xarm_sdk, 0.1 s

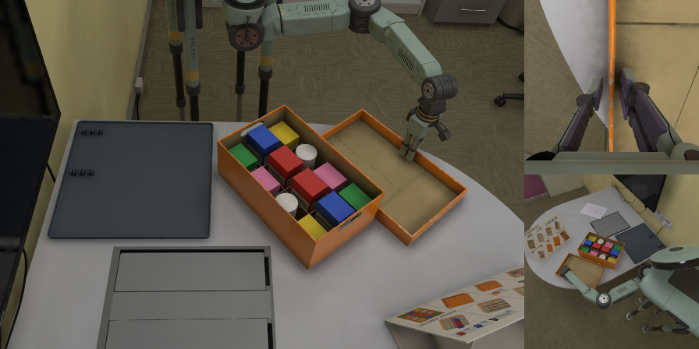R 699 365 34, 0 0 -100, 32 -95 0, 24. Base. Camera 1389 -469 1098, -55 28 -79, 37 93 6
arm.set_servo_cartesian([699.0, 364.8, 33.6, -179.9, -0.1, 18.8])
arm.set_gripper_position(168)
base.move(0.0, 0.0, 0.0)

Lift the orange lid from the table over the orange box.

arm.set_servo_cartesian([699.0, 364.8, 33.9, -179.9, -0.1, 18.7])
arm.set_gripper_position(0)
base.move(0.1, 0.1, 0.0)
